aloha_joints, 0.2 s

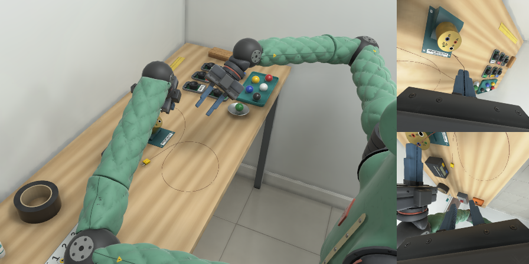R joints 91 80 -78 133 -71 49 124, 598 -248 203, 34 70 -63, -85 -7 -53, 30. L joints 79 8 -69 94 78 -75 -90, 737 -301 136, 10 -55 -83, 11 -82 56, 0. Torso joints 491. Camera 255 610 834, 30 -73 -62, -91 -41 4
[1.382, 0.137, -1.204, 1.633, 1.363, -1.312, -1.571, 0.00, 1.591, 1.388, -1.356, 2.327, -1.236, 0.860, 2.170, 0.27, 0.491]

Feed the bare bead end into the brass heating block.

[1.378, 0.133, -1.210, 1.623, 1.346, -1.305, -1.555, 0.03, 1.591, 1.391, -1.355, 2.329, -1.235, 0.860, 2.168, 0.27, 0.491]
